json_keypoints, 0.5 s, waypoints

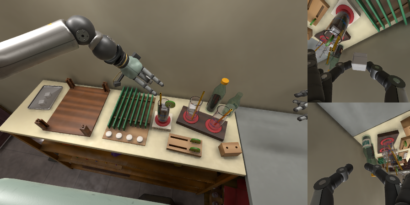R 603 -536 242, 35 60 -72, -87 50 -1, 23, tips 0 -21 145, 23 102 129, 0 20 147, -23 101 130. L 603 107 269, 33 -50 -80, 74 66 -11, 25, tips 0 23 144, 23 -92 138, 0 -19 146, -23 -84 142. Base. Head 8 52. Camera 130 9 719, 61 9 -79, 14 -99 0
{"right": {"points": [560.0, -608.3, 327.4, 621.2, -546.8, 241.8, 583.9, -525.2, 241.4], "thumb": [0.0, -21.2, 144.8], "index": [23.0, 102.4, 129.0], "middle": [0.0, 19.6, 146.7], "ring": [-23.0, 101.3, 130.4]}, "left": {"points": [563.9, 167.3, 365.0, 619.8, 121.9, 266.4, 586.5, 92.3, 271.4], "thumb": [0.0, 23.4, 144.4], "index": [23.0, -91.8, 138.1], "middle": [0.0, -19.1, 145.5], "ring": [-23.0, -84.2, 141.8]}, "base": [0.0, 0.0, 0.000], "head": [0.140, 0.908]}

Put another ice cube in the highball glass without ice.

{"right": {"points": [560.2, -608.8, 327.0, 621.5, -547.3, 241.3, 583.9, -525.5, 241.1], "thumb": [0.0, -22.1, 144.7], "index": [23.0, 102.1, 129.2], "middle": [0.0, 20.6, 146.8], "ring": [-23.0, 102.9, 129.1]}, "left": {"points": [565.6, -0.1, 355.1, 592.4, -72.3, 261.9, 564.0, -80.1, 264.5], "thumb": [0.0, 18.5, 143.3], "index": [23.0, -91.6, 138.5], "middle": [0.0, -13.2, 143.5], "ring": [-23.0, -83.4, 142.6]}, "base": [0.1, -0.1, 0.000], "head": [0.143, 0.907]}
